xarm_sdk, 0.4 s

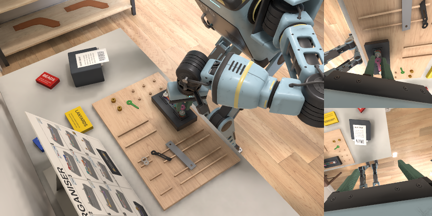R 438 -249 339, 0 0 -100, 0 -100 0, 110. L 418 228 86, -3 -21 -98, 93 -37 6, 18. Base. Camera 800 732 860, -33 -54 -78, -84 55 -3
right.set_servo_cartesian([438.3, -249.3, 339.0, -180.0, 0.0, 0.0])
right.set_gripper_position(850)
left.set_servo_cartesian([418.4, 227.5, 86.0, 176.7, 11.9, 67.6])
left.set_gripper_position(140)
base.move(0.0, 0.0, 0.0)

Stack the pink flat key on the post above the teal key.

left.set_servo_cartesian([419.0, 227.8, 70.3, 176.7, 11.9, 67.6])
left.set_gripper_position(92)
base.move(0.1, 0.0, 0.0)
